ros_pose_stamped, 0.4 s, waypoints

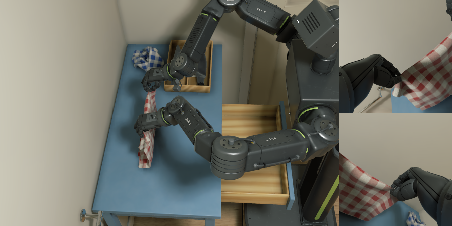R 637 -97 997, 30 -3 -95, 95 -10 30, 0, tips 14 37 102, 17 48 104, 4 47 104, -11 44 102, -23 46 92. L 636 94 997, 30 0 -95, -95 0 -30, 0, tips 14 -35 103, 17 -46 105, 4 -47 105, -11 -41 103, -23 -43 92. Base. Camera 384 885 2154, 11 -60 -79, -99 -9 -8
right_pose: {position: {x: 0.6367, y: -0.0970, z: 0.9968}, orientation: {x: 0.734, y: 0.662, z: 0.104, w: 0.113}}
right_gripper: {position: 0.0000}
right_thumb: {thumb_x: 0.0139, thumb_y: 0.0372, thumb_z: 0.1022}
right_index: {index_x: 0.0174, index_y: 0.0483, index_z: 0.1045}
right_middle: {middle_x: 0.0039, middle_y: 0.0470, middle_z: 0.1039}
right_ring: {ring_x: -0.0109, ring_y: 0.0445, ring_z: 0.1023}
right_little: {little_x: -0.0230, little_y: 0.0458, little_z: 0.0920}
left_pose: {position: {x: 0.6361, y: 0.0942, z: 0.9972}, orientation: {x: -0.700, y: 0.697, z: -0.107, w: 0.108}}
left_gripper: {position: 0.0000}
left_thumb: {thumb_x: 0.0139, thumb_y: -0.0354, thumb_z: 0.1031}
left_index: {index_x: 0.0174, index_y: -0.0465, index_z: 0.1053}
left_middle: {middle_x: 0.0036, middle_y: -0.0466, middle_z: 0.1048}
left_ring: {ring_x: -0.0107, ring_y: -0.0411, ring_z: 0.1025}
left_little: {little_x: -0.0232, little_y: -0.0427, little_z: 0.0921}
base: {forward: 0.0000, left: 0.0000, turn_left: 0.000}

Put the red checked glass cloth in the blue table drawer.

right_pose: {position: {x: 0.5235, y: -0.0972, z: 0.8752}, orientation: {x: 0.741, y: 0.668, z: 0.049, w: 0.053}}
right_thumb: {thumb_x: 0.0146, thumb_y: 0.0481, thumb_z: 0.0973}
right_index: {index_x: 0.0167, index_y: 0.0414, index_z: 0.1022}
right_middle: {middle_x: 0.0040, middle_y: 0.0443, middle_z: 0.1027}
right_little: {little_x: -0.0229, little_y: 0.0465, little_z: 0.0920}
left_pose: {position: {x: 0.5233, y: 0.0945, z: 0.8758}, orientation: {x: -0.707, y: 0.703, z: -0.052, w: 0.051}}
left_thumb: {thumb_x: 0.0150, thumb_y: -0.0475, thumb_z: 0.0976}
left_index: {index_x: 0.0168, index_y: -0.0365, index_z: 0.1012}
left_middle: {middle_x: 0.0039, middle_y: -0.0430, middle_z: 0.1033}
left_little: {little_x: -0.0231, little_y: -0.0427, little_z: 0.0921}
base: {forward: -0.0001, left: 0.0000, turn_left: 0.000}
